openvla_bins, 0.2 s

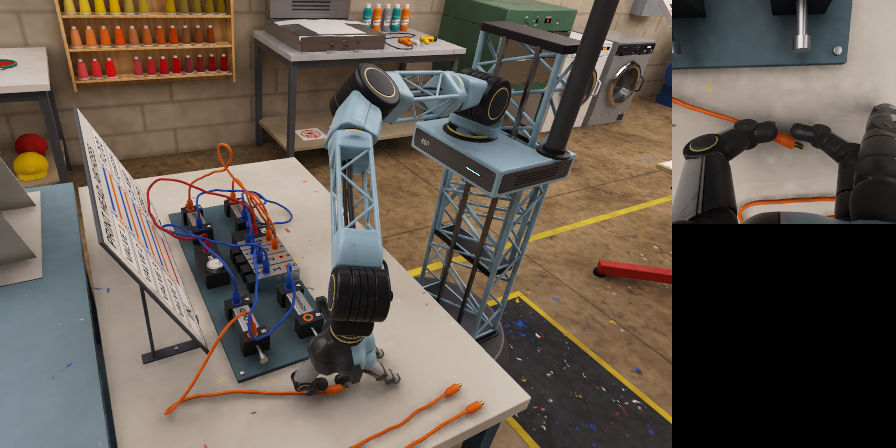R -10 304 895, -16 72 68, 92 -15 37, 15, tips 0 -20 157, 30 117 164, 0 18 160, -30 122 159. Base. Camera 746, 8 -84 -54

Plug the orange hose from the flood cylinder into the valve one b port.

134 123 117 128 128 128 28 128 128 128 128 128 128 128 128 128 128 129 127 128 128 128
